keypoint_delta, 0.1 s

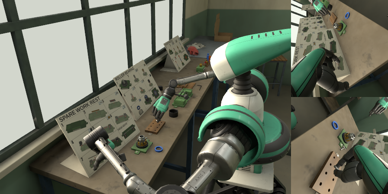R 52 724 1238, -32 94 13, -37 0 -93, 0, tips 15 36 124, 16 54 126, 6 44 68, -10 41 60, -22 40 55. L -196 635 773, -40 91 12, -41 -6 -91, 39, tips 15 -10 125, 15 -83 126, 6 -44 74, -10 -40 66, -22 -39 59. Base. Camera 782, -1 42 91, 100 3 0

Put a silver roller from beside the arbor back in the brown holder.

R528510515489494506488494506t501505499i500496499m500500501r500499501l500500500 L500500500501500504498500496t500500500i500499500m500500500r500500499l501500499 B500500500
